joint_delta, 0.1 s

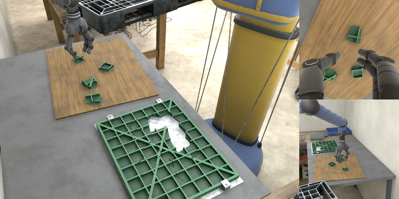R joints 95 73 -120 103 -65 -4 -67, 616 -595 87, 0 1 -100, -99 -11 0, 50, tips 0 -37 177, 15 35 178, -15 36 178. Torso joints 873. Base. Camera 1216 430 754, -55 -52 -65, -68 73 0

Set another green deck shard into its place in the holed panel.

R497519503479503502516500t500500501i500500501m500500500 B500500500
